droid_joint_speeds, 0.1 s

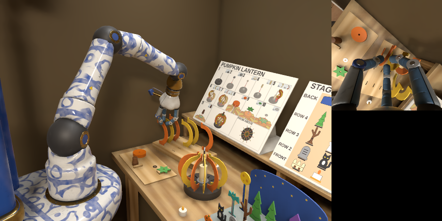R joints -24 39 -35 89 47 64 -17, 587 91 147, 6 33 -94, 98 -19 0, 15, tips 0 -15 146, 13 8 146, -14 8 147. Torso joints 517. Base. Camera -342 -685 616, 73 60 -33, 64 -77 1

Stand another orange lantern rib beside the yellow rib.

[0.00, 0.05, 0.03, 0.00, 0.03, -0.04, -0.01, 0.95, 0.000, 0.011, 0.000, -0.007, -0.009, 0.001, 0.000, 0.000, 0.000, 0.000, 0.000, 0.000, 0.00]
